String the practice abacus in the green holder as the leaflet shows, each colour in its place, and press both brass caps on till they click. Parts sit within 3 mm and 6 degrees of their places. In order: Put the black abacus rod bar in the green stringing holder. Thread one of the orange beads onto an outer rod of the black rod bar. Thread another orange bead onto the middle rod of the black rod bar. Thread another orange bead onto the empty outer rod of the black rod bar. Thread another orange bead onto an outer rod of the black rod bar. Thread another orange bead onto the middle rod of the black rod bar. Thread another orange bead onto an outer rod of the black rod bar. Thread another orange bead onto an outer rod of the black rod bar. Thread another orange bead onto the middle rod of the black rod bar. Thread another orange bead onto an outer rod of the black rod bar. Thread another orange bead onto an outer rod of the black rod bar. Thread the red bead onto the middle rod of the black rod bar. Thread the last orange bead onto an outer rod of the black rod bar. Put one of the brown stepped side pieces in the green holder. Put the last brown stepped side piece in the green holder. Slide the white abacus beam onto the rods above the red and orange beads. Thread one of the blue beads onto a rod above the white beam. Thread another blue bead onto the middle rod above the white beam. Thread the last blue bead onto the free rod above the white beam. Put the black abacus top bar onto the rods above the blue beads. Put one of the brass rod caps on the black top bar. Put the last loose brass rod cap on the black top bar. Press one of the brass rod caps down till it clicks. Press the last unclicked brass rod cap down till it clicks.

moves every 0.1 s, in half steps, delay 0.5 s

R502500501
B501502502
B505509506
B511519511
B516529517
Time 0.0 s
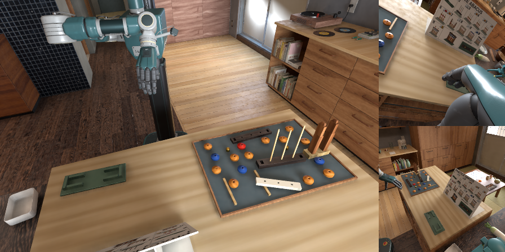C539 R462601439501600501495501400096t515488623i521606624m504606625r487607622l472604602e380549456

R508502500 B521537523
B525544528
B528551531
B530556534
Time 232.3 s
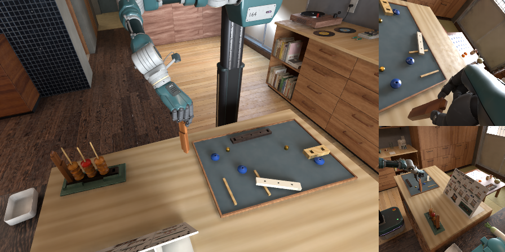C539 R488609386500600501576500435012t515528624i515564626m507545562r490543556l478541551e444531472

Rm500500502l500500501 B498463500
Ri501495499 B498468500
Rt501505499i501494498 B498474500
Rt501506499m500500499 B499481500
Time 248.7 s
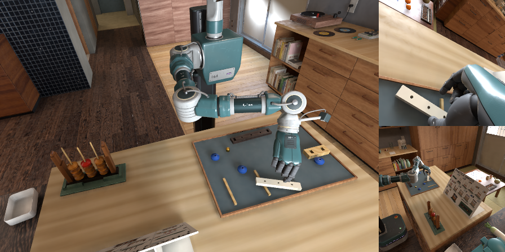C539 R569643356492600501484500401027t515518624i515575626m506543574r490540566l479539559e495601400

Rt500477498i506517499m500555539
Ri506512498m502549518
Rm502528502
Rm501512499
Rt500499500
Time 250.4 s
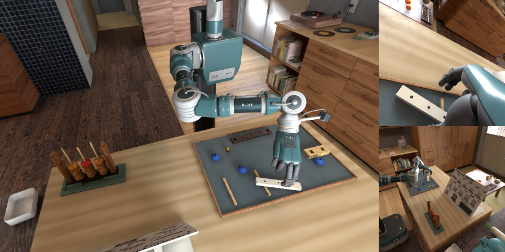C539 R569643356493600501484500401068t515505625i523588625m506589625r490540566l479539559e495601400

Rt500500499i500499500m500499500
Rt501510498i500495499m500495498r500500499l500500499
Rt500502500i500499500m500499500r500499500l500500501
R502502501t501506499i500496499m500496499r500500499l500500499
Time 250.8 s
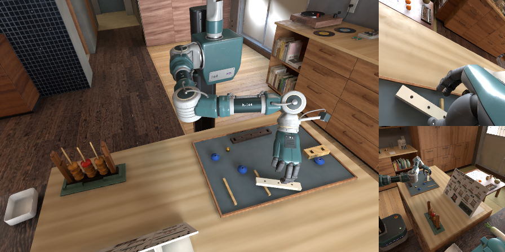C539 R569643356493600501484500401044t515517625i523576626m506577625r490540566l479539559e495601400

R502516499t500497501i500501500m500501501r500500501l500500501
R503532497502502499500
R503544495
R503544497
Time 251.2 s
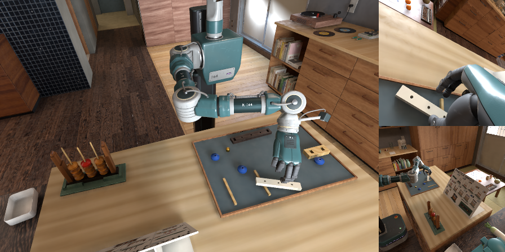C539 R569643356493600501484500401035t515522624i523572625m506573625r490540566l479539559e495601400

R500538500
R501532502
R501518502
hold
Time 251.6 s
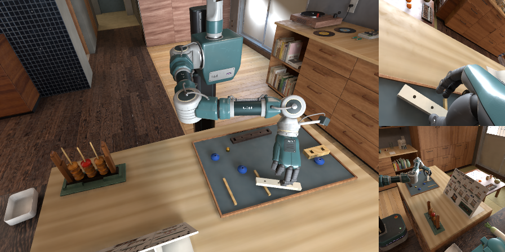C539 R569647355493600502484501401036t515521624i523572625m506573625r490540566l479539560e495602401

hold
hold
hold
hold
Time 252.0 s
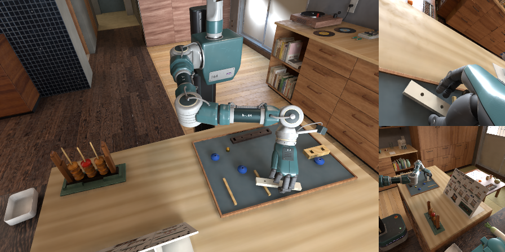C539 R569655355493600502484501401037t515521624i523573625m506573625r490540566l479539560e496607401

R499500502
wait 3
Rt500504500i500498500m500497500
Rt500506500i500492500m500491500
Ri500490500m500493500
Rt500505500i500496500m500495500
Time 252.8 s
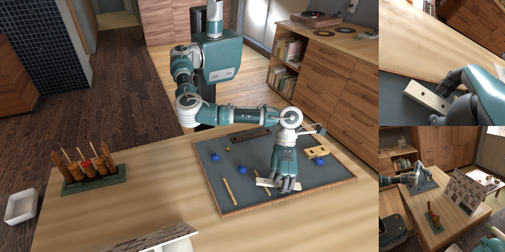C539 R569656355493600502483501401037t515521624i523573625m506573625r490540566l479539560e495607401

Rt500504500i500496500m500496500
Rt500505500
Rt500508498i500496499m500496498r500500499l500500499
Rt502522492i499490497m500490495r500500497l501500497
Rt503530488i498486495m500486493
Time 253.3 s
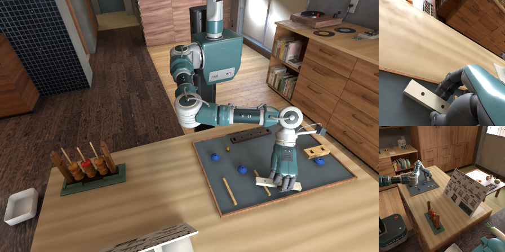C539 R569656355493600502484501401024t515526624i523565625m506566625r490540566l479539560e495607401

Rt502525491i498488496m500488495r500500497
R501494502i498487496m499487495r500500497l501500497
R501480502t502522492m499488495
R493462504t502521493i499488497m499489496r500500497
R469450507499496498500t502519494i499490497m499490496r500500497l500500498e461472494
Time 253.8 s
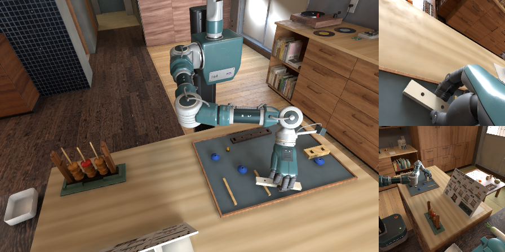C539 R569656355493600502484501401020t515529624i524564625m506564625r490540565l479539559e495607401

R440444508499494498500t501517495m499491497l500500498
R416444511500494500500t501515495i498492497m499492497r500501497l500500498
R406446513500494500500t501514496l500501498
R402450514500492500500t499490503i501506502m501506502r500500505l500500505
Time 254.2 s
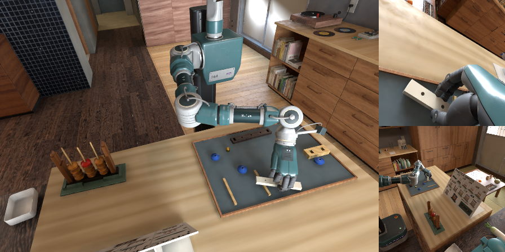C539 R569654355493600502483501401018t515530624i524563625m506563625r490540562l479539555e495607401

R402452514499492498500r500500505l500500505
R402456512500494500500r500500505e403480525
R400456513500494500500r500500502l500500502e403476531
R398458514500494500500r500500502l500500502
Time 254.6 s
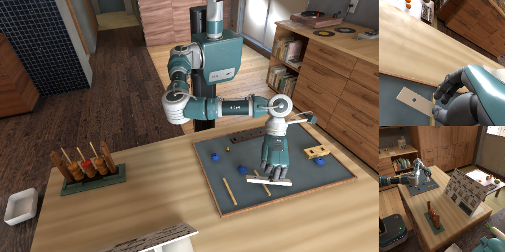C539 R558644356494600501487500401000t516541621i523556623m506557623r490540559l479539553e483601400

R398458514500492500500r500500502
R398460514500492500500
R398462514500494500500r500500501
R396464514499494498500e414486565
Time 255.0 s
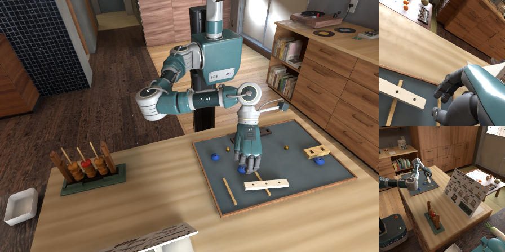C539 R537634358495600500492500400015t515532624i524562625m507562625r490540563l479539557e462598404

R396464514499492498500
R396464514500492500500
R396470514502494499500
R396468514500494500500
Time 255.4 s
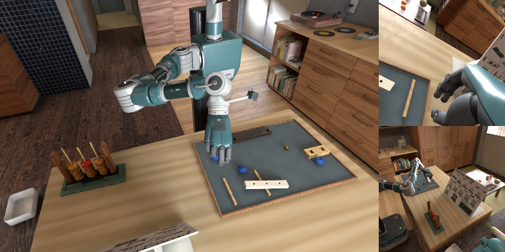C539 R516626361495600500497500400016t515531624i524562625m507563625r490540565l479539559e442595413

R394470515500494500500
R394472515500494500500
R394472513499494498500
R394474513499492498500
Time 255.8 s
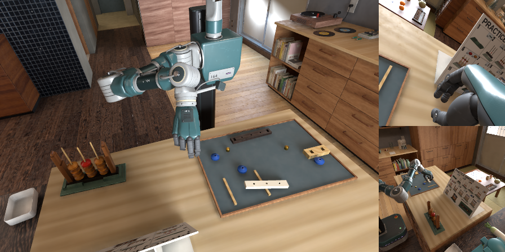C539 R494618363496600500502500400016t515531624i524562625m507563625r490540565l479539559e425593427

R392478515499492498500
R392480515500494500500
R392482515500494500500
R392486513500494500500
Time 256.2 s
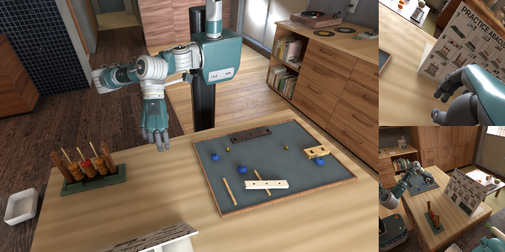C539 R472612365497600500507500400016t515531624i524562625m507563625r490540565l479539559e414593442

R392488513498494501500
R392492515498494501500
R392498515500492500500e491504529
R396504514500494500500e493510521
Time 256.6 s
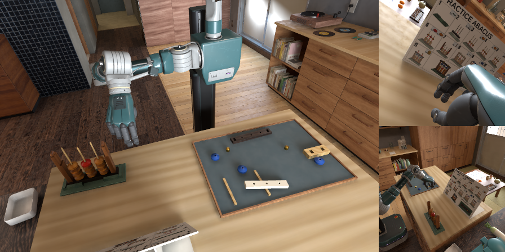C539 R450608368499600500512501401016t515531624i524562625m507563625r490540565l479539559e408593456

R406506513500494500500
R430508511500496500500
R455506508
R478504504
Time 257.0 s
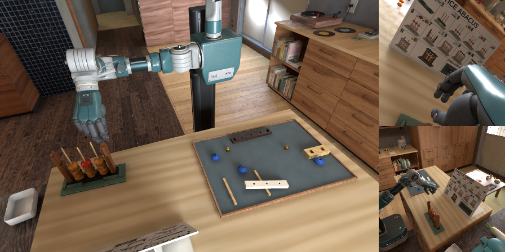C539 R427606370499600500517500401016t515531624i524562625m507563625r490540565l479539559e405592466

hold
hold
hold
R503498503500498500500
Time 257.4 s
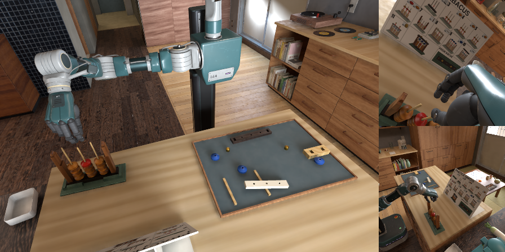C539 R408607372500600500521500402016t515531624i524562625m507563625r490540565l479539559e404594469

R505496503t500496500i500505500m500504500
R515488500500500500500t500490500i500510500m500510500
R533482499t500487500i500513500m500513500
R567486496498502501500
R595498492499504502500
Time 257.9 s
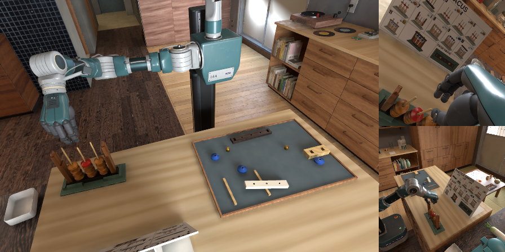C539 R405608372500600500521500402016t515531624i524562625m507563625r490540565l479539559e404594469

R609508491
R613514490501502502500
R615516489500502500500
R615518489500504500500
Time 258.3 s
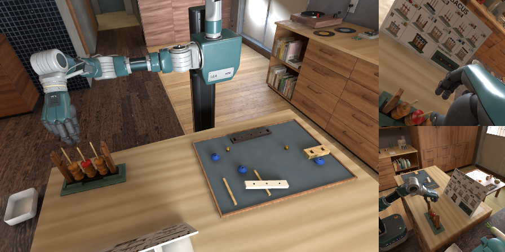C539 R407606372500600501522500402033t515523624i524571625m507571625r490540565l479539559e404593468

R616518491
R616520491501502502500
R614520492499502502500
R614522492499504502500
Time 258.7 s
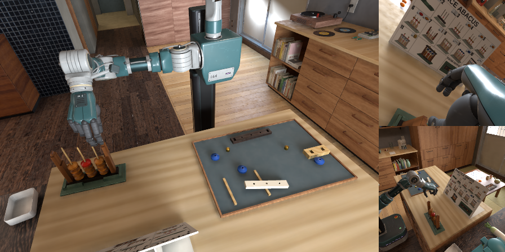C539 R428607370498600500519500402043t515518624i524576625m507576625r490540565l479539559e405593466

R614522492
R613522490501504502500
R613524490
R614524492501502502500
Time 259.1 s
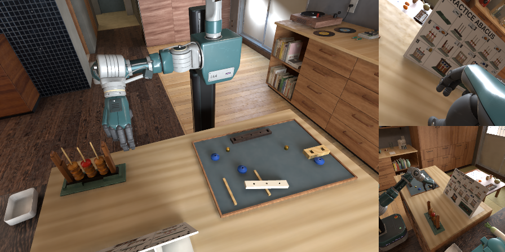C539 R452611368497600500517500401044t515518624i524576625m507576625r490540565l479539559e407593457

R614524492501502502500
R614524492501504502500
R612526492e568490430
R612526492499504502500e571486435
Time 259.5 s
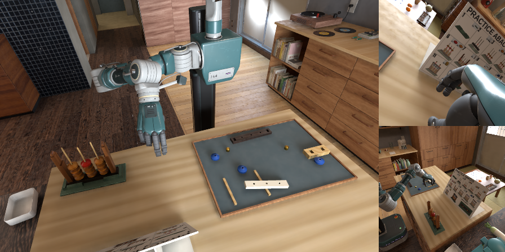C539 R475616365496600499514500401044t515517624i524576625m507576625r490540565l479539559e414594442

R611524490e579498439
R614528492499504502500e589506438
R612528492
R612528492501504502500
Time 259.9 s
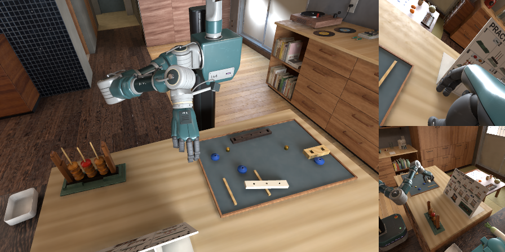C539 R498622363494600500512501401044t515517624i524576625m507576625r490540565l479539559e427597425

R611528490
R611530490498502501500
R610532493499502502500
R608532493499504502500e609510480
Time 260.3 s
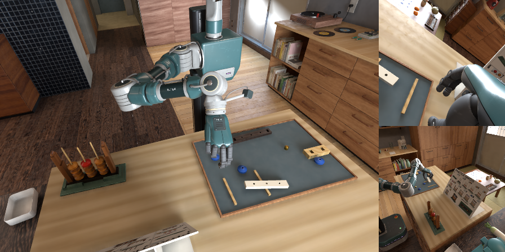C539 R521627361492600500510500400044t515517624i524576625m507576625r490540565l479539559e445595412

R606534492e605508488
R593534493498504501500e592510495
R569532495e568510500
R543524499e546512502
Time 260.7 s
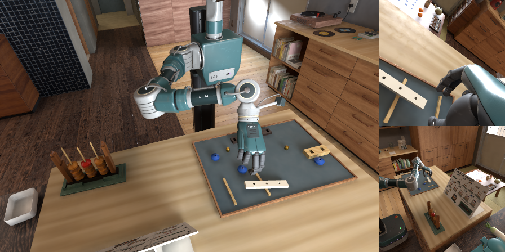C539 R544634358491600500508501400044t515517624i524576625m507576625r490540565l479539559e466597403

R518512499e519506501
R506502500e504504501
R501498502
hold
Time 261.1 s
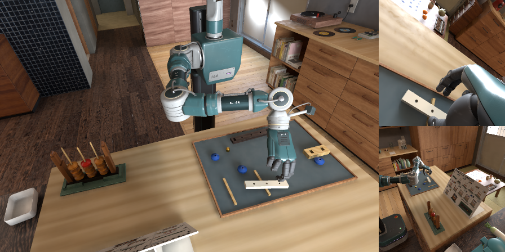C539 R565641356489599500505500400044t515517624i524576625m507576625r490540565l479539559e487599400

R501502504t500503500i500497500m500497500
R499508502501498496500t500505500i500498500m500498500
R497514503500498492500t501515498i499493499m499494499r500500498l500500498
R494522502501496487500t500502500i500499500m500499500r500500501l500500501
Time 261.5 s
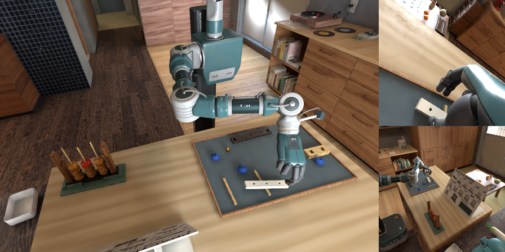C539 R571644356490599500504500400044t515517624i524576625m507576625r490540565l479539559e493601400

R497528503500494485500t501509498i499494499m500494499r500500499l500500499
R496530501501496489500t499493501i500502501m500502501r500500502l500500501
R499530502m500502501
R501528502499500498500
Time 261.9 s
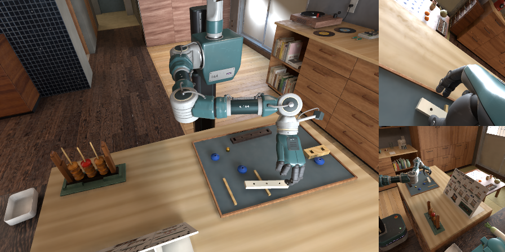C539 R571645356492600500505500400038t515521624i524574625m507574625r490540565l479539559e492601400

R503526503
R501514504
hold
R501498502
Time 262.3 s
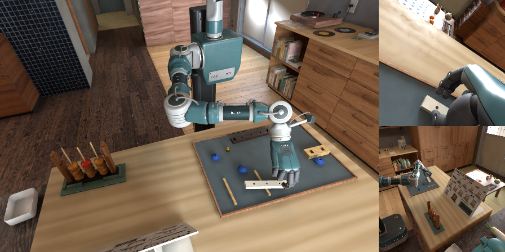C539 R570651356500600500508500400030t515526623i523571625m506571625r490540566l478539559e487606401

hold
Rt500504500i500496500m500496500
Rt500509500i500490500m500491500
Rt501505499i500497499m500498499r500500499
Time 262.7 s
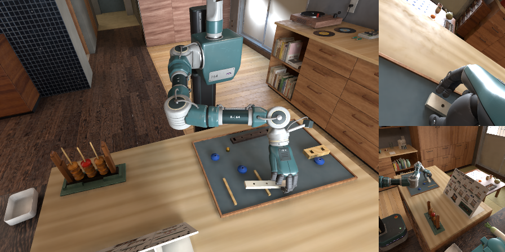C539 R570655356500600500508500400037t515521624i523573626m506573625r490540566l478539559e486609401

Rt502517496i499492498m500492497r500500498l501500499
Rt500502500i500496500m500496500r499500500l501500500
Ri501497501m500497501
Rt500500501i500500499m499500500
Rt500503499i500501499m500501499r500500499l500500499
Rt501507498i499498499m500497499r500501498
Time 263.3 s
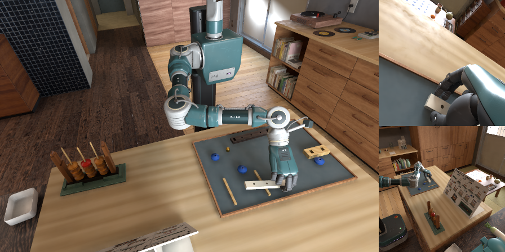C539 R570655356500600500508500400025t515527624i523566625m506567625r490540566l478539559e486609401

Rt500506499i500497500l500500498
R501498502t500504500i500496500r500501498
R501488502
R501480502
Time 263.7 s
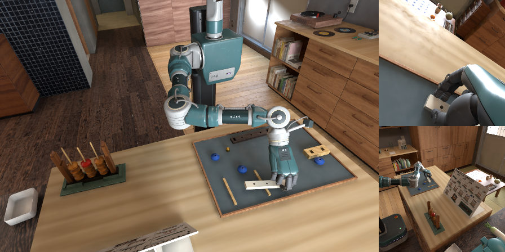C539 R570655356500600500508500400019t515530624i524564625m506565625r490540566l479539559e486609401

R501472502t500503499i500498499m500497499
R501474504t500504499i500498500m500497500r500500499l500500499
R501482504t499496501i500501501m500500501r500499503l500500502
Rt500502500i500499500m500499500r500499502
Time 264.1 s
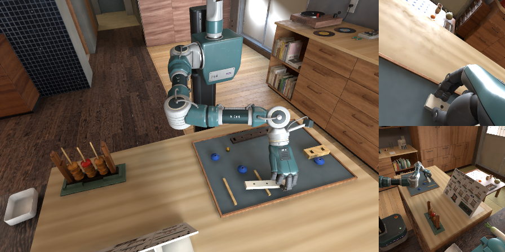C539 R570655356500600500508500400016t515533624i524563625m506565625r490541564l479539558e486609401

Rt499495502i500502501m500501501r500500502
Rr500500501
Rt500492501i500505501m500504501
Rt500489500i500509500m500509500
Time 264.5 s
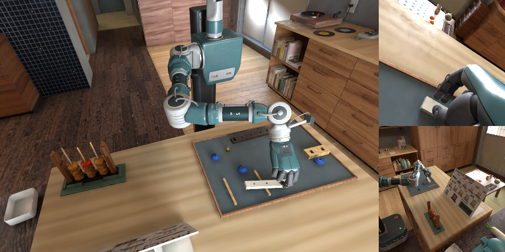C539 R570650356500600500508500400008t516537623i523560624m506561624r490541563l478539557e486607401

Rt500488500i500511500m500511500
hold
hold
hold
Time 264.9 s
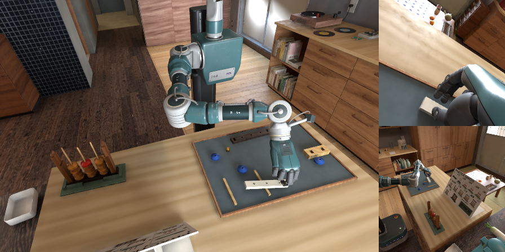C539 R570650356500600500508500400013t515533625i524562626m506562625r490540566l478539559e486606401

hold
hold
R501500502
R502502501499500504500
